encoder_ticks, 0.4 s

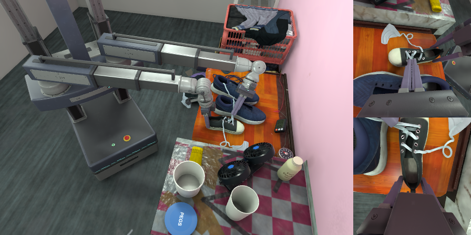R joints -49 177 155 -1 -78 4, 570 416 33, 15 15 -98, 70 -72 0, 48. L joints 44 159 157 38 -105 100, 619 527 83, 23 -60 -76, -69 -65 30, 0. Torso joints 356. Camera 1034 -57 912, -52 31 -80, 53 85 -1
1494,177,155,2036,1163,2099,48,2551,159,157,2479,858,3186,0,356

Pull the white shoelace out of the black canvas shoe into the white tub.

1495,177,155,2036,1162,2105,39,2565,159,158,2492,843,3180,0,356
